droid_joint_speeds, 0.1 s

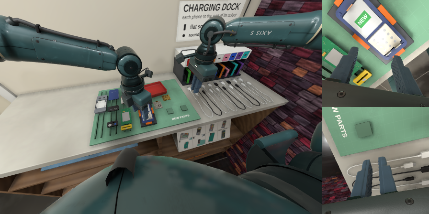R joints 123 55 -118 110 -73 84 -41, 425 -259 107, 1 0 -100, 100 1 1, 12. L joints 116 10 -114 101 114 -67 22, 395 -12 59, 0 -2 -100, -85 -53 1, 54. Torso joints 247. Base. Head -15 47. Camera 106 -21 394, 65 -18 -74, -26 -97 0

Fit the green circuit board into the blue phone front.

[0.02, 0.00, 0.01, -0.01, 0.02, 0.03, -0.01, 0.89, 0.17, 0.15, -0.21, 0.00, 0.19, 0.07, 1.13, 0.51, -0.013, 0.000, 0.000, 0.00, 0.00, 0.00]
